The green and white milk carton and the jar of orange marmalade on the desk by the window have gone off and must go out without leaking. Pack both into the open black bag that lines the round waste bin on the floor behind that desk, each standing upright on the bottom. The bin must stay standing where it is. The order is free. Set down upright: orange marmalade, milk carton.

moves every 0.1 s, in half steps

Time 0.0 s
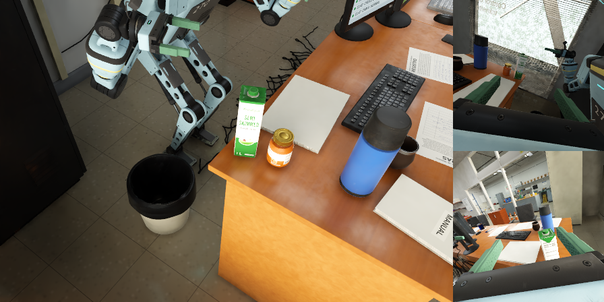C548 R488620459599507485485506401110e412685494 L565635565463507407407494537110e567697652

R500500500500500500476
R510496495500500504500
R523492490501502510500
R543486483501504516500
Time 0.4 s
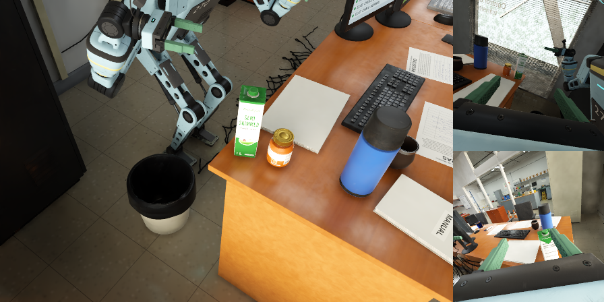C548 R490619458598510485484505401086e411682491 L565635565463507407407494537110e567697652

R562480473502504524500
R575478464504506530500
R581480457505510532500
R583484453505510534500
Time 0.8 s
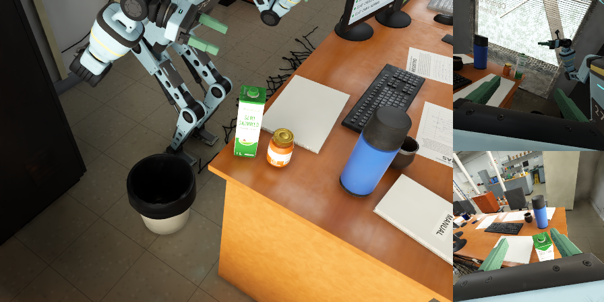C548 R508615449592533480478503403086e408658476 L565635565463507407407494537110e567697652

R580492451507510534500
R576504452507512534500
R570516452507512532500
R565524457509512531500
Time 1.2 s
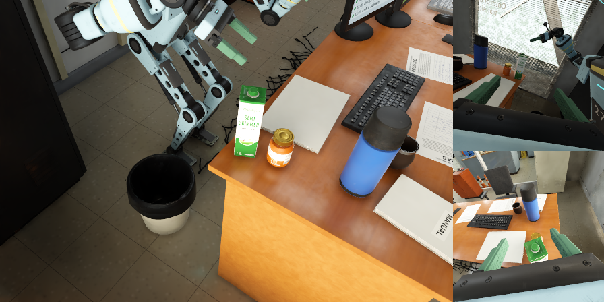C548 R522616440581554476471502404086e411622468 L565635565463507407407494537110e567697652

R561532461511512533500
R558538467511510533500
R556542473511508531500
R552546478513508531500
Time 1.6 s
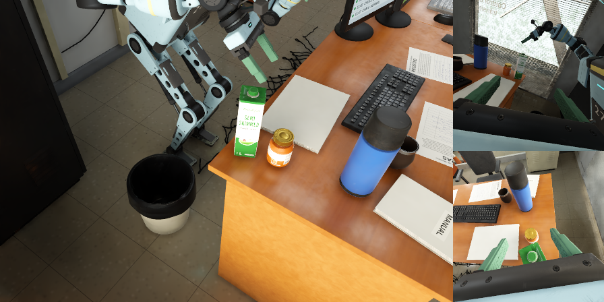C548 R534624433563574476463501407086e427595468 L565635565463507407407494536110e567697652

R551546484515506531500
R549544488515506533500
R549542490513506533500
R546540492512504529500
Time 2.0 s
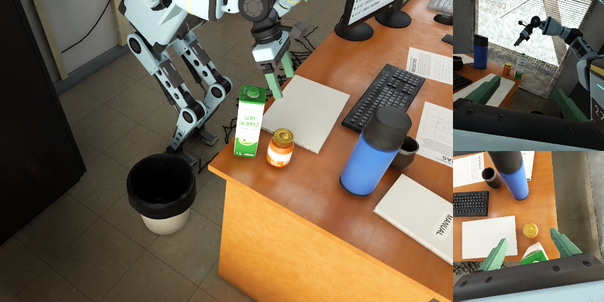C548 R546635430538591482458500409086e451586469 L565635565463507407407494536110e567697652

R540536495512504525500
R530526498510504519500
R520518498507502513500
R510510499505500508500
